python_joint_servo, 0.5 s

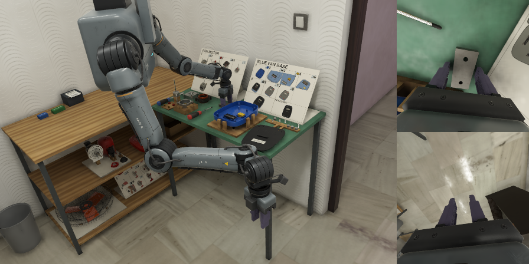R joints 10 10 11 84 56 -100 76, 433 -445 123, 0 0 -100, 58 -82 0, 32. L joints 21 28 38 36 -19 -68 -66, 396 648 17, 0 0 -100, 62 78 0, 60. Torso joints 603. Base. Camera 321 -1218 933, -6 86 -51, 99 0 -11
right.servo_j([0.169, 0.178, 0.187, 1.464, 0.985, -1.742, 1.332])
right.gripper.move(0.032)
left.servo_j([0.362, 0.485, 0.668, 0.626, -0.333, -1.194, -1.158])
left.gripper.move(0.060)
torso.move(0.603)
base.move(0.000, 0.000, 0.000)

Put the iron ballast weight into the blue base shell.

left.servo_j([0.361, 0.484, 0.668, 0.627, -0.333, -1.192, -1.158])
left.gripper.move(0.020)
